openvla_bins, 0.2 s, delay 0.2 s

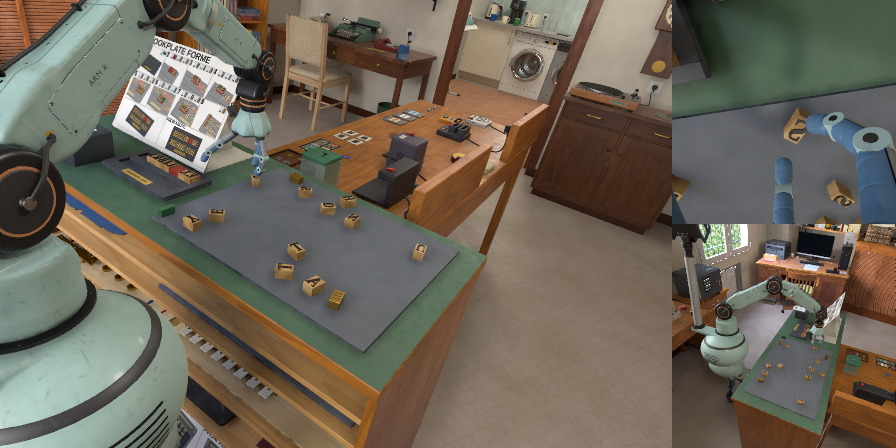R -221 -150 1142, -14 85 51, 96 -1 29, 101, tips 0 -111 126, 27 16 147, -28 16 147. Base. Camera 1412, 14 -85 -51

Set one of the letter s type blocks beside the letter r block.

127 136 133 128 128 128 181 128 128 128 128 128 128 128 128 128 128 128 128
